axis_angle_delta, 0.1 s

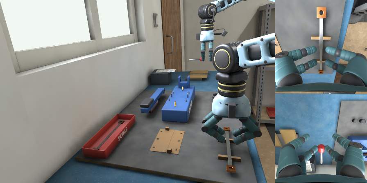R 483 -162 164, 0 0 -100, -24 97 0, 57, tips 19 -37 131, 19 37 131, -19 16 131, -19 -16 131. L 275 379 35, 1 0 -100, -97 -23 -1, 18, tips 18 17 109, 19 -17 109, -19 -17 109, -19 17 109. Base. Camera 195 865 336, 56 -77 -30, -82 -56 -10

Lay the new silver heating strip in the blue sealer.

right position: 0.0 0.0 0.0; gripper: 5.8; thumb: 0.0 0.0 0.0; index: 0.0 0.0 0.0; middle: 0.0 -1.7 -0.7; ring: 0.0 1.7 -0.7
left position: 0.0 0.1 -0.6; thumb: 0.0 0.0 0.0; index: 0.0 0.0 0.0; middle: 0.0 0.0 0.0; ring: 0.0 0.0 0.0
base: 0.0 0.0 0.0
